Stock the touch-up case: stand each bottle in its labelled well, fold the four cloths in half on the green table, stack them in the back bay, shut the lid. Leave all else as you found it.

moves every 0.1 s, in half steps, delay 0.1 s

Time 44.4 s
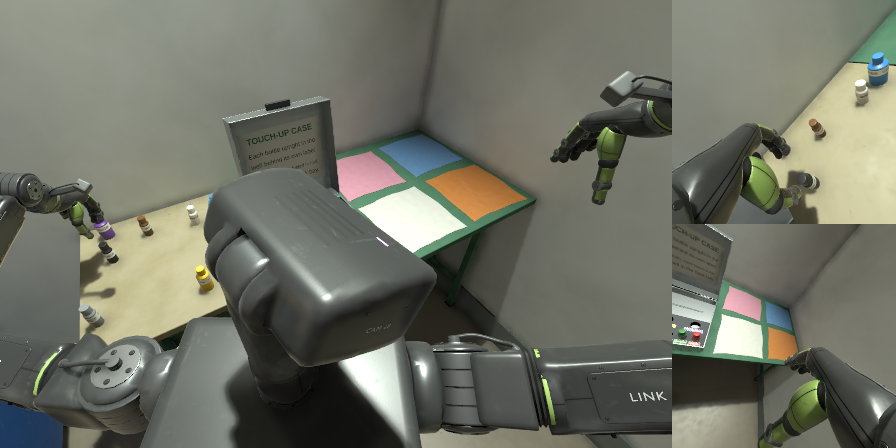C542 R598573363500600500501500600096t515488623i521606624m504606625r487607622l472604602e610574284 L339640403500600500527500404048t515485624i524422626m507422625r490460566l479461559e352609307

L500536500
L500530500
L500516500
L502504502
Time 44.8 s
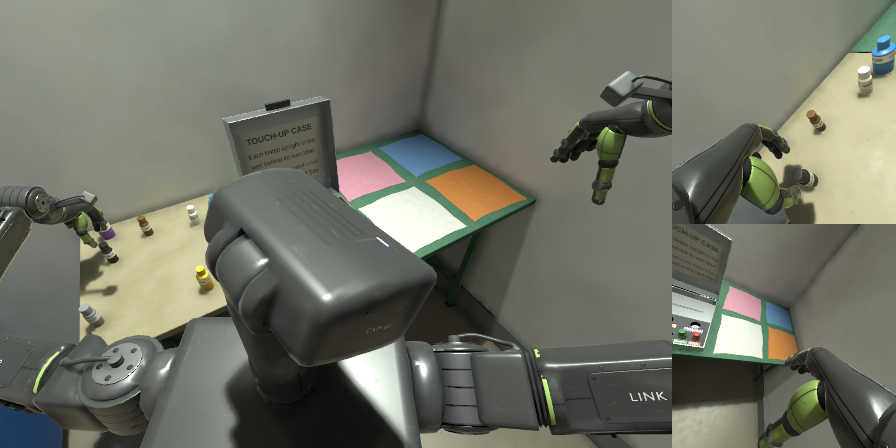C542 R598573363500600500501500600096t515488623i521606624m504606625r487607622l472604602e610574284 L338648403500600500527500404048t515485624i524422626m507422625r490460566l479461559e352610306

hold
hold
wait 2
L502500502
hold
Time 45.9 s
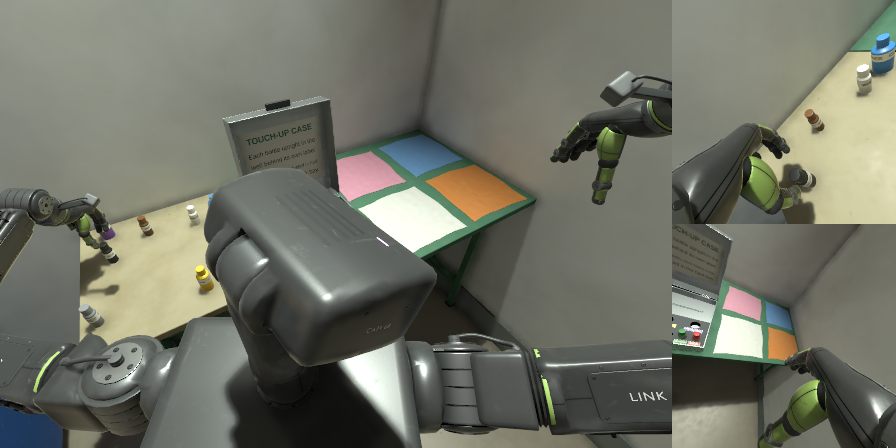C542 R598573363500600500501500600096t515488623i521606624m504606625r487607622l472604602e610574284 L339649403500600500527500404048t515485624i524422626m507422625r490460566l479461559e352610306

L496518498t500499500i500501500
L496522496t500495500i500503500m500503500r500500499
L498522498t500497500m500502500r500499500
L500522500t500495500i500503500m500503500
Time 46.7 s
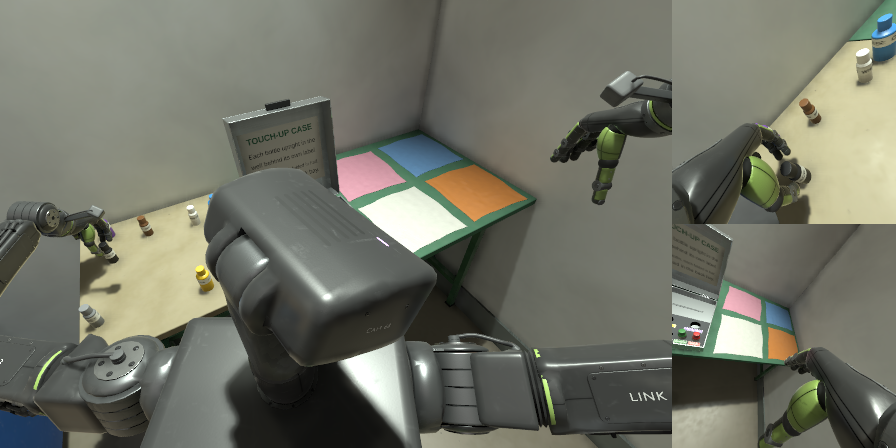C542 R598573363500600500501500600096t515488623i521606624m504606625r487607622l472604602e610574284 L338657403500600500527500404039t515480624i524426626m506425625r490459566l479461559e352610305

Li500499500
hold
Lt500496500i500506500m500505500
Li500506500
Lt500496500i500506500m500505500
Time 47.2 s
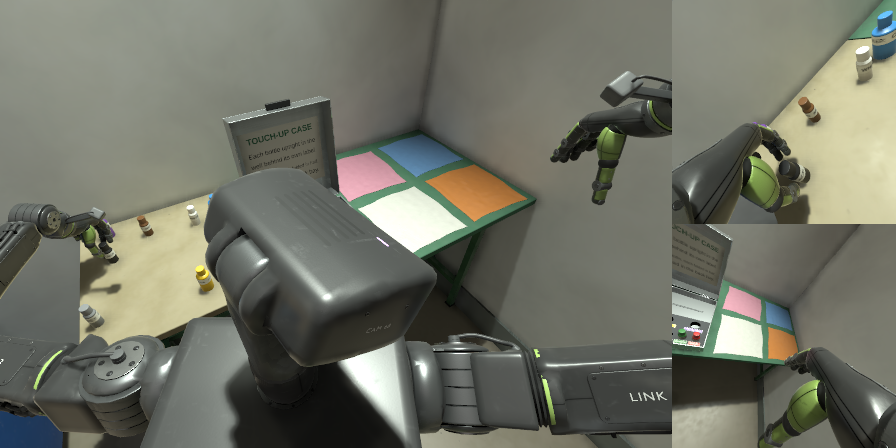C542 R598573363500600500501500600096t515488623i521606624m504606625r487607622l472604602e610574284 L337658403500600500527500404039t515481624i524427626m506427625r490459566l479461559e352610304

Lt500496500i500506500m500505500
Li500506500m500505500
Lt500497500i500506500m500505500
Lt500496500i500506500m500505500
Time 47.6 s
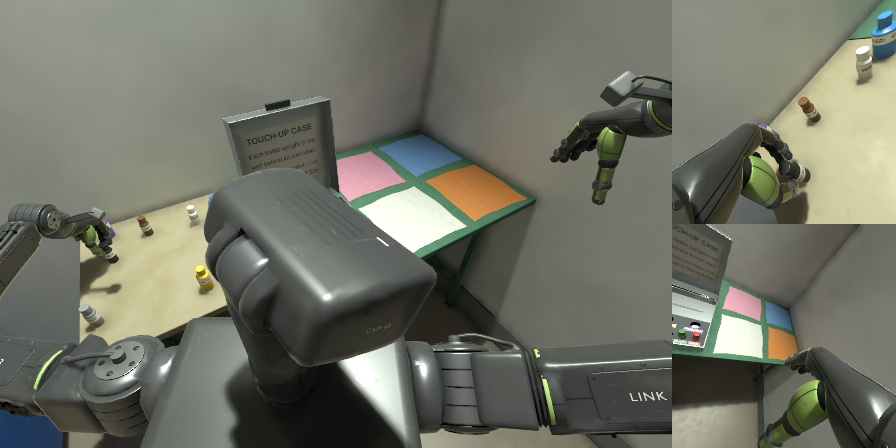C542 R598573363500600500501500600096t515488623i521606624m504606625r487607622l472604602e610574284 L337658403500600500527500404026t515476624i524435626m506433625r490459566l479461559e352610304

Lt500496500i500506500m500505500
Lt500496500i500506500m500505500
Lt500501500i500501499m500505500
Lt500501500m500505500
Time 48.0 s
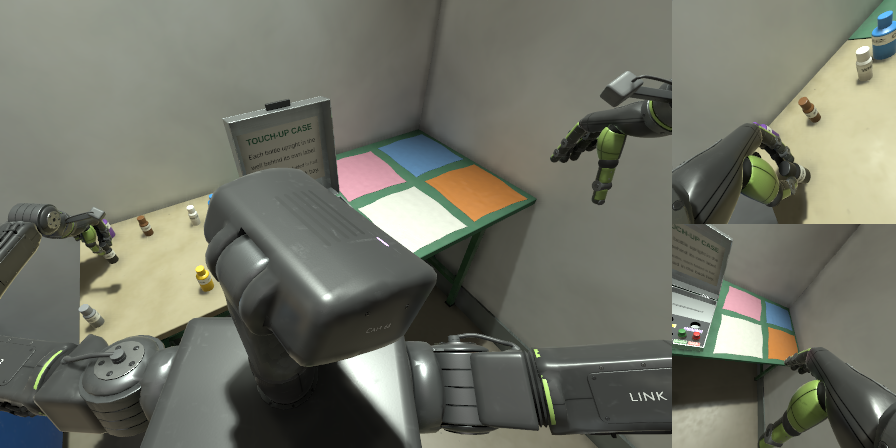C542 R598573363500600500501500600096t515488623i521606624m504606625r487607622l472604602e610574284 L337658403500600500527500404017t515473624i524441626m506439625r490459566l479461559e352610304

Li499500499m500505500
Lm500505500
Lt501494499i499502500m500501499
Lt501489498i499504499m499503498r500500497l500500498
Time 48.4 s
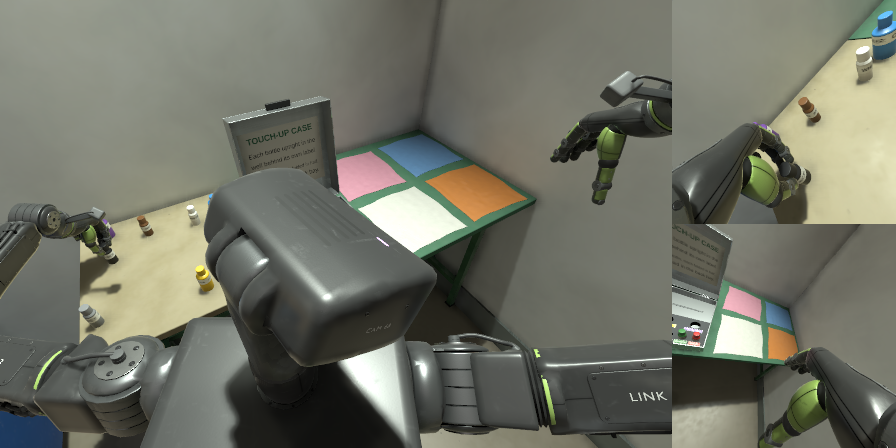C542 R598573363500600500501500600096t515488623i521606624m504606625r487607622l472604602e610574284 L337658403500600500527500404017t515474625i524441625m507444626r490459566l479461559e352610304

Lt501488497m499503497
Lt501488497i499506498m499505497r500500497l501500497
Lr500500497
Li499507497m500504498r500500497l501499498
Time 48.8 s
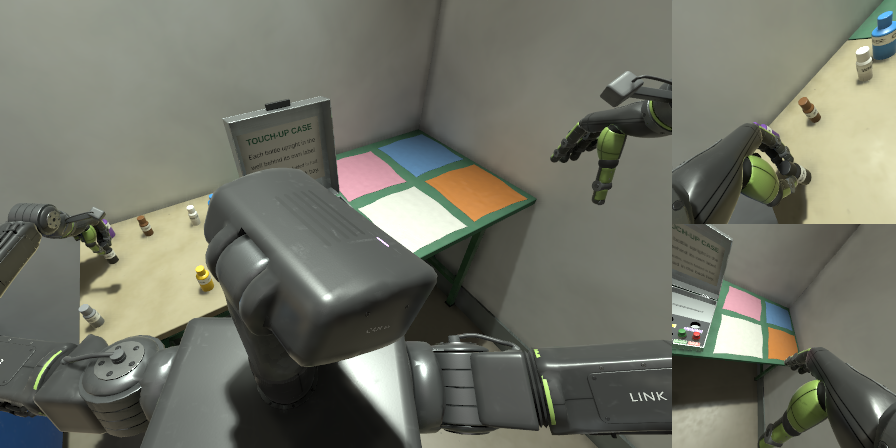C542 R598573363500600500501500600096t515488623i521606624m504606625r487607622l472604602e610574284 L337658403500600500527500404013t515471624i523441626m506445625r490459563l479460557e352610304

Ll500500498
Lt500490497r500500497l500500498
hold
Lm500503499r500499497l500499498
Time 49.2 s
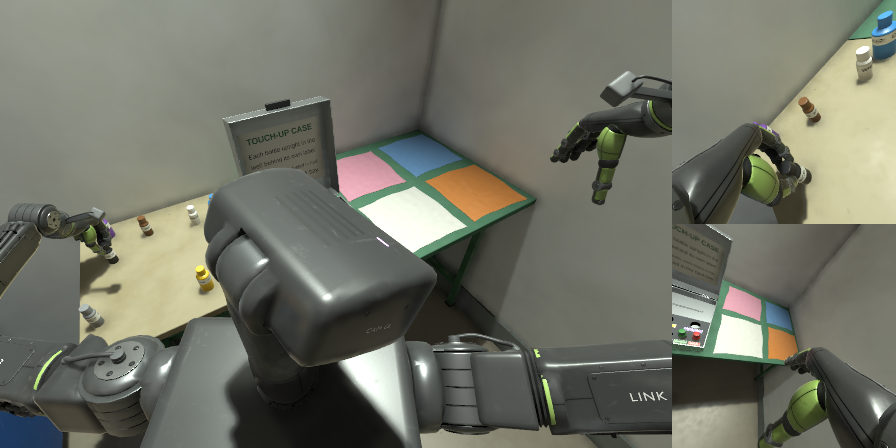C542 R598573363500600500501500600096t515488623i521606624m504606625r487607622l472604602e610574284 L337658403500600500527500404013t515471624i524441625m506446624r490460560l479460554e352610304

L500496502
L500484500
L502470500r500499498l500499498
L502456500
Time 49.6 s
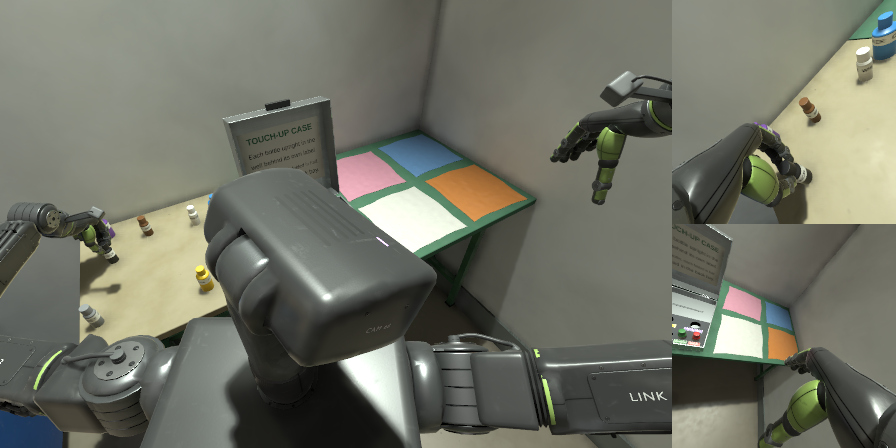C542 R598573363500600500501500600096t515488623i521606624m504606625r487607622l472604602e610574284 L337657403500600500527500404013t514471624i524441625m506445624r490459558l479459553e352610304

L502446500
L500442500t501490498i499507498m500502499r499499499
L502444502e501490508
L508444501e501490510
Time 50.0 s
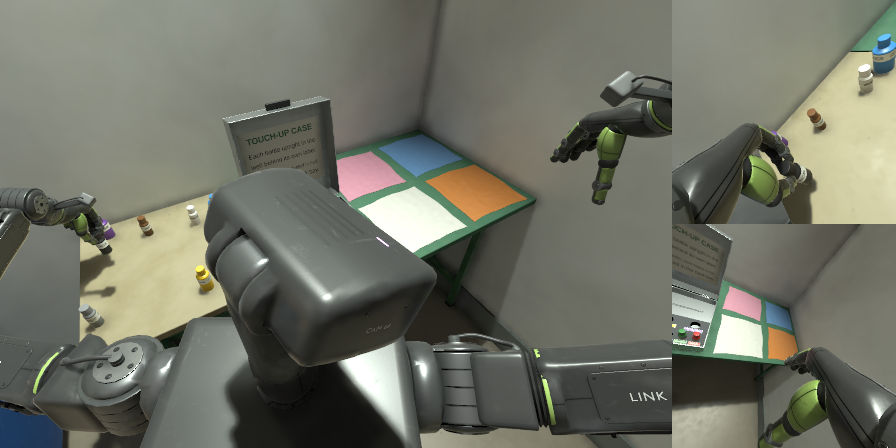C542 R598573363500600500501500600096t515488623i521606624m504606625r487607622l472604602e610574284 L337646402500600500527500404013t514471624i524441625m506445624r490458556l478458551e352609305

L516446499e502492506
L534458497500504500500e502496502
L556468498500506500500e502498498
L574484496500508500500i498508497e502500496
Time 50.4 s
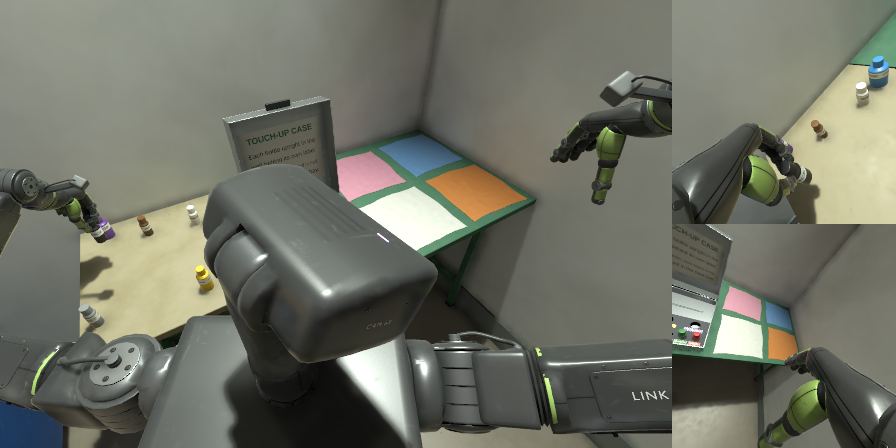C542 R598573364500600500501500600096t515488623i521606624m504606625r487607622l472604602e611574284 L341635402500600500526500403013t514471624i524441625m506445624r490457556l478458551e352608307

L584494498500510500500t502489497i498509497e502500496
L588498497500510500500t502487497m500504499e502500498
L590498497500508500500t502485496i498510496e500500504
L588500497500508500500i498511496e501500508
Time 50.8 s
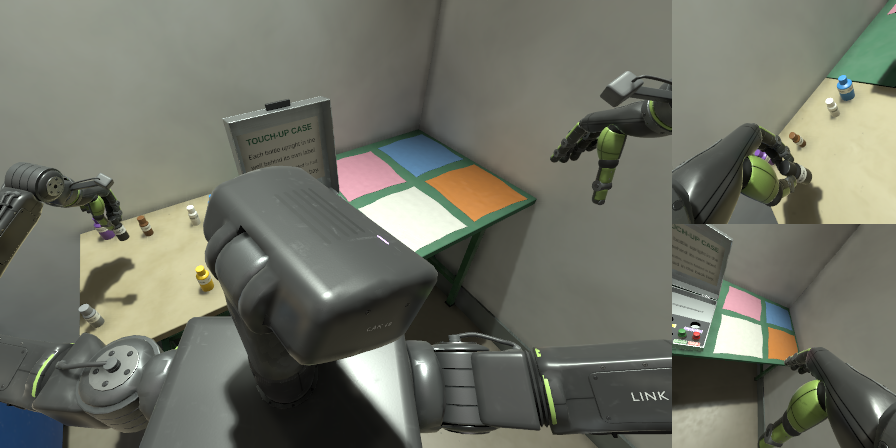C542 R598573363500600500501500600096t515488623i521606624m504606625r487607622l472604602e611574284 L359633401500600501519501402012t514471624i524441625m506445624r490457556l478458551e352607306

L588498497500510498500m500504498e501500514
L590498497500510498500e505498518
L590500497500510500500e504496524
L588498497500510500500
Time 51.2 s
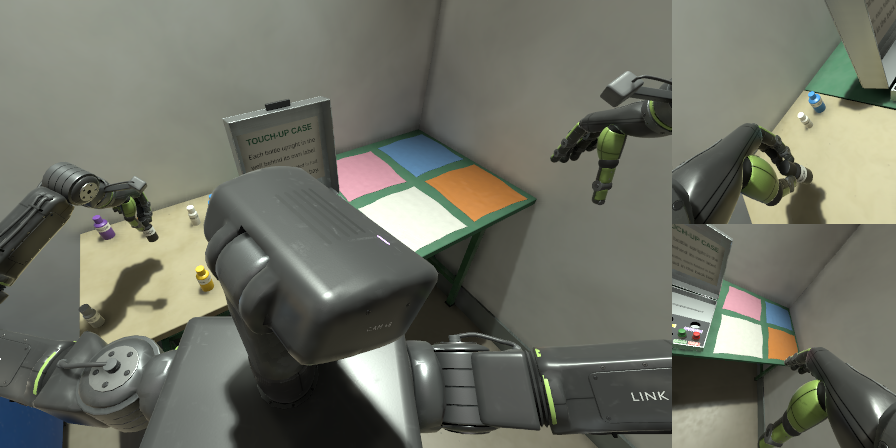C542 R599573363500600500501500600096t515488623i521606624m504606625r487607622l472604602e611574284 L379633400500600501512501401012t514470624i524442625m506445625r490457556l478458551e353607309

L588500495500510500500
L588500495500508500500
L588498497500508500500t502490498i497509497m500501500r500499500
L590498497500510498500
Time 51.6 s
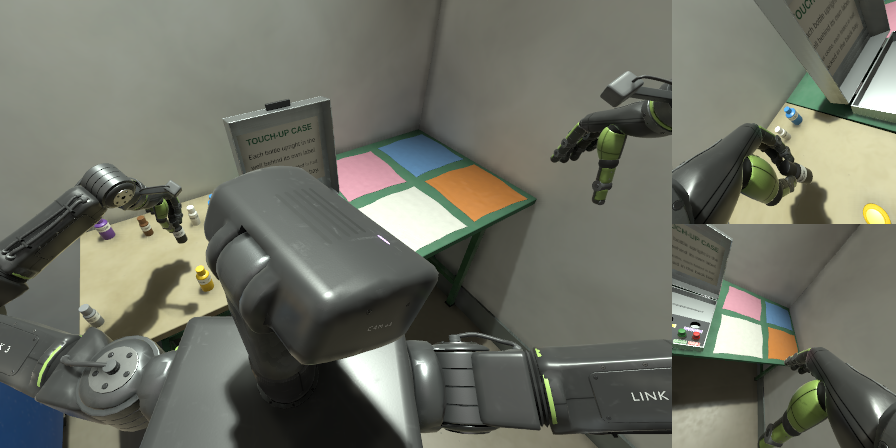C542 R599573363500600500501500600096t515488623i521606624m504606625r487607622l472604602e611574284 L399633399500600502506502400012t514470624i524442625m506445625r490457556l478458551e354607317

L588500497500510498500t502490497
L588500497502510500500e522488552
L588498495502510500500
L588498495500510500500
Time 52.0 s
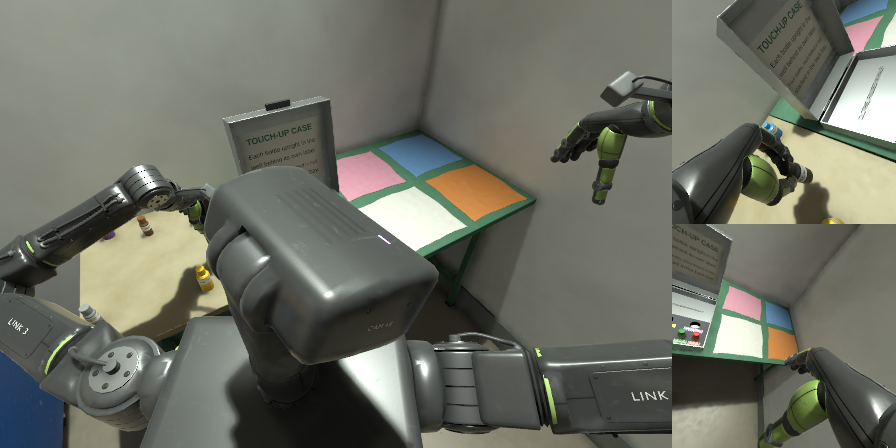C542 R599573364500600500501500600096t515488623i521606624m504606625r487607622l472604602e611573284 L419633399500600502498502400013t515471624i523441625m506445625r490457556l478458551e359605328

L588498497500508498500
L588500497500508498500
L588500495500510500500
L588498495502510500500e555486562
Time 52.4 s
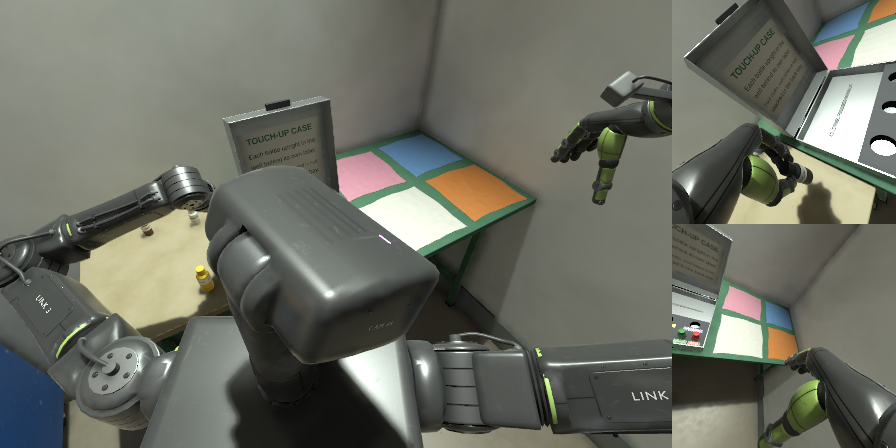C542 R599573364500600500501500600096t515488623i521606624m504606625r487607622l472604602e611574284 L438633398501600502491503400013t515471624i523441625m506445625r490457556l478458551e367603342

L588498495502510500500e557484558
L588498495500510500500e563486557
L588498495500508500500e566488555
L586498495502508498500
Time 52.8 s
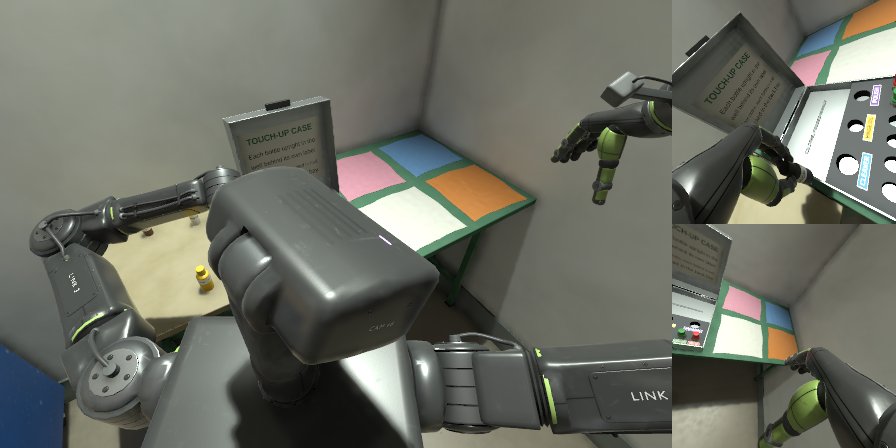C542 R599573364500600499501501600096t515488623i521606624m504606625r487607622l472604602e610573284 L458633396500600503484503401013t515471624i523441625m506445625r490457556l478458551e380601356

L586500493502510498500
L586498495500510500500
L586498495500510500500
L588498493502510498500
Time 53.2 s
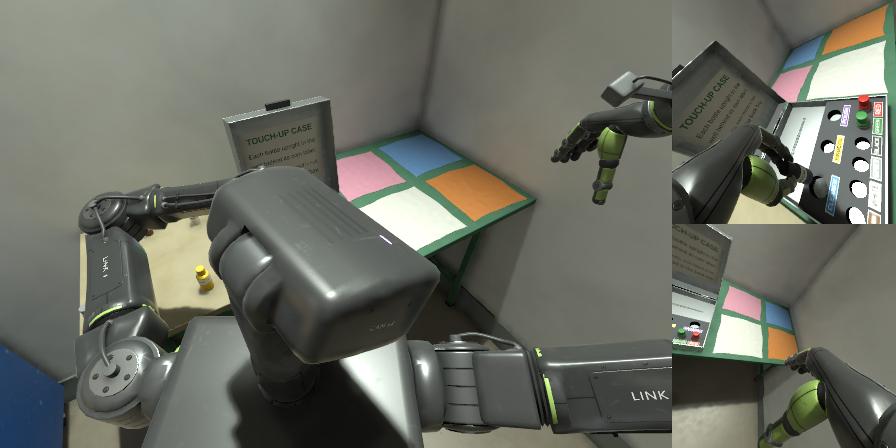C542 R599573364499600499501501600096t515488623i521606624m504606625r487607622l472604602e610573284 L478633396501600503477503403013t515471624i523441625m506445625r490457556l478458551e396599366

L586498493502508498500e580490526
L582500494500508500500e578486520
L578500494500508500500
L560510495502508498500
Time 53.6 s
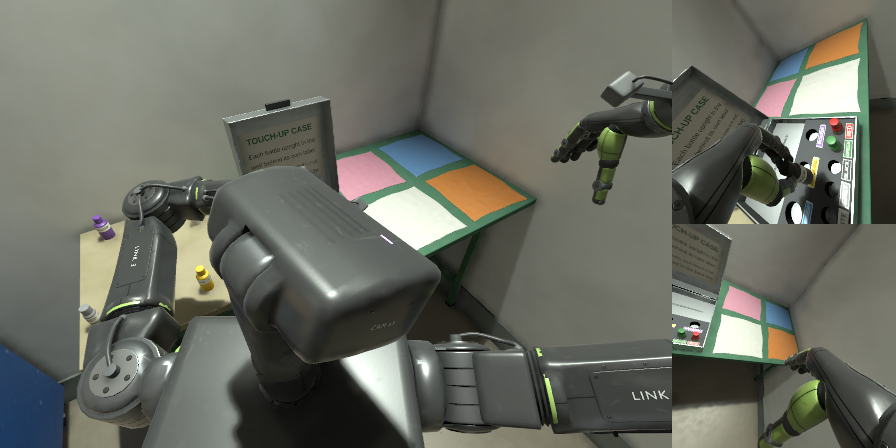C542 R599573364499600499501501600096t515488623i521606624m504606625r487607622l472604602e610573284 L497633394501600503471504404013t515471624i523441625m506445625r490457556l478458551e413597372

L540524499
L520534498
L506538498
L500536500
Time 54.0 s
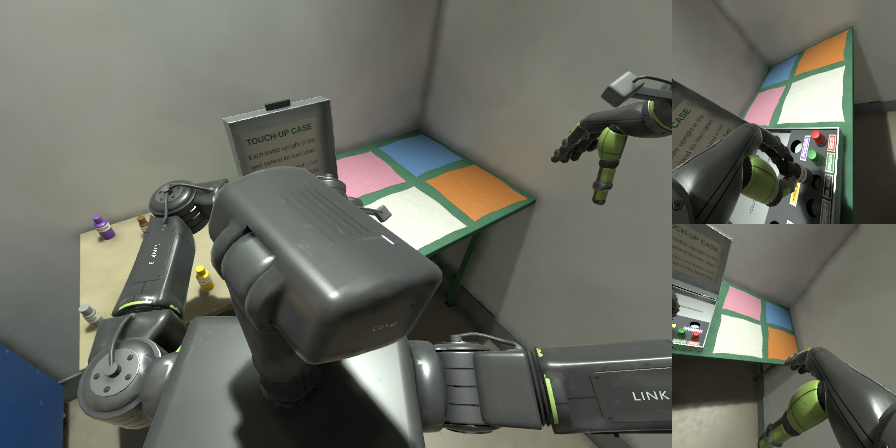C542 R599573364499600499501501600096t515488623i521606624m504606625r487607622l472604602e610573284 L508638394501600504467504406013t515471624i523441625m506445625r490457556l478458551e422599374

L498530500
L498516498
L498504498
hold
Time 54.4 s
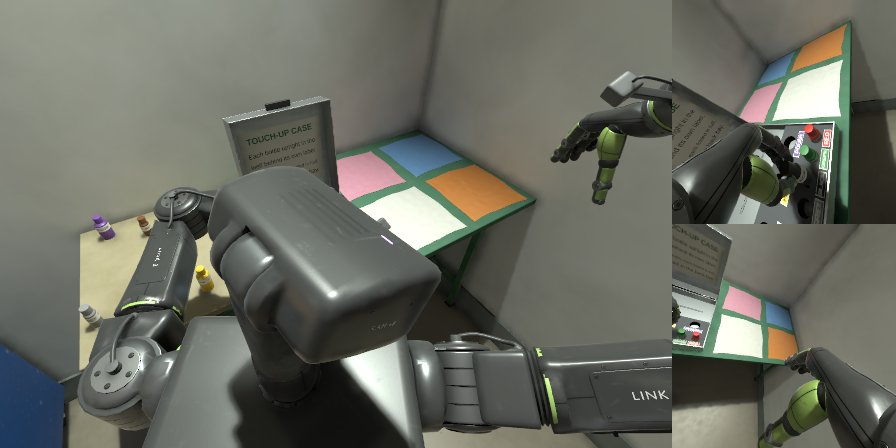C542 R599573364499600499501501600096t515488623i521606624m504606625r487607622l472604602e610573284 L508645394502600504467504406013t515471624i523441625m506445625r490457556l478458551e422603374

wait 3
L496498498
hold
L496496498
hold
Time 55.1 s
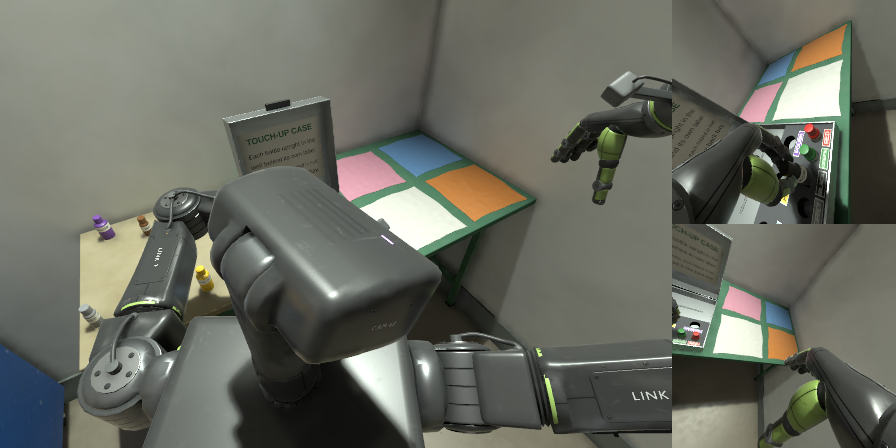C542 R599573364499600499501501600096t515488623i521606624m504606625r487607622l472604602e610573284 L508645394502600504467504406013t515471624i523441625m506445625r490457556l478458551e422603374

hold
hold
L498504500
L498510500
L496512500
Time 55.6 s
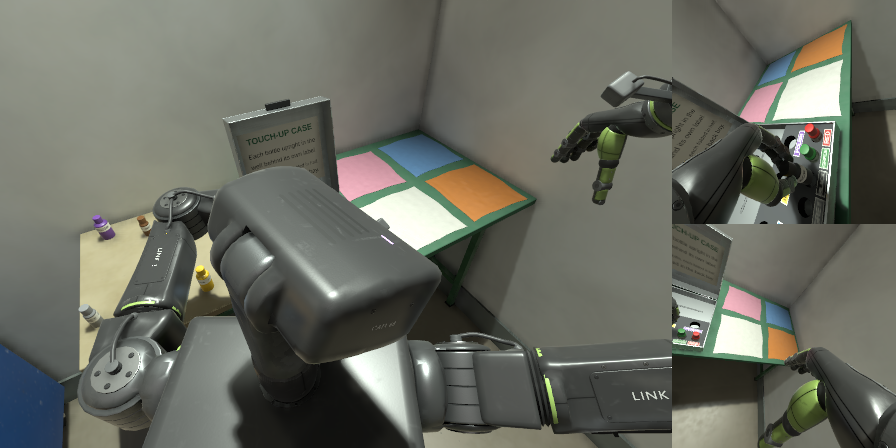C542 R599573364499600499501501600096t515488623i521606624m504606625r487607622l472604602e610573284 L507645394502600504467504406013t515471624i523441625m506445625r490457556l478458551e421603374

L496512500
L496510498
L498508498
L498506500
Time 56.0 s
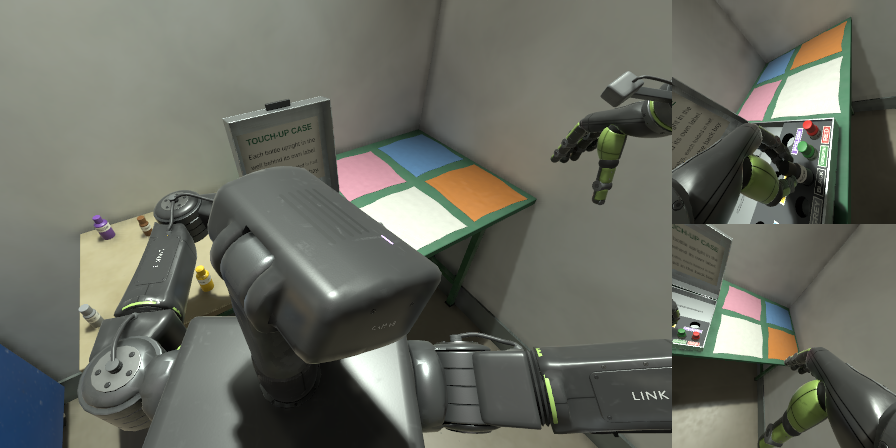C542 R599573364499600499501501600096t515488623i521606624m504606625r487607622l472604602e610573284 L507648394502600504467504406013t515471624i523441625m506445625r490457556l478458551e421605374

L500506500
L498506498t501490497
L498506498
L498504498
